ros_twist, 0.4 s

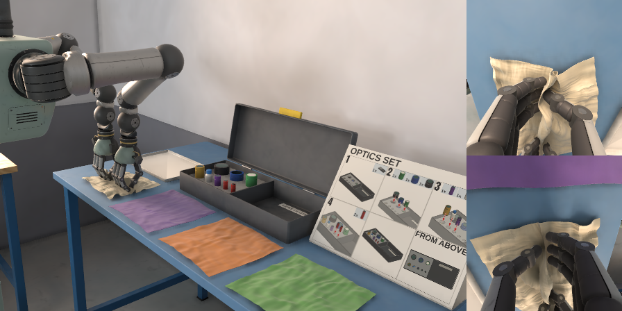R 417 -26 21, -6 1 -100, -100 5 6, 7, tips 0 -13 144, 23 11 146, 0 12 146, -23 11 146. L 420 120 18, -1 0 -100, 100 -5 -1, 0, tips 0 7 143, 23 -6 145, 0 -11 147, -23 -5 145. Base. Camera -426 -1441 647, 66 69 -30, 73 -69 2

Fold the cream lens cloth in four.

right_twist: {linear: {x: 0.014, y: -0.001, z: 0.001}, angular: {x: 0.00, y: 0.00, z: 0.00}}
right_gripper: {position: 0.017}
right_thumb: {thumb_x: 0.000, thumb_y: -0.009, thumb_z: 0.000}
right_index: {index_x: 0.000, index_y: 0.010, index_z: 0.000}
right_middle: {middle_x: 0.000, middle_y: 0.007, middle_z: 0.000}
right_ring: {ring_x: 0.000, ring_y: 0.009, ring_z: 0.000}
left_twist: {linear: {x: 0.000, y: 0.000, z: 0.000}, angular: {x: 0.00, y: 0.00, z: 0.00}}
left_gripper: {position: 0.000}
left_thumb: {thumb_x: 0.000, thumb_y: 0.000, thumb_z: 0.000}
left_index: {index_x: 0.000, index_y: 0.000, index_z: 0.000}
left_middle: {middle_x: 0.000, middle_y: 0.003, middle_z: 0.001}
left_ring: {ring_x: 0.000, ring_y: 0.000, ring_z: 0.000}
cmd_vel: {linear: {x: 0.000, y: 0.000}, angular: {z: 0.000}}
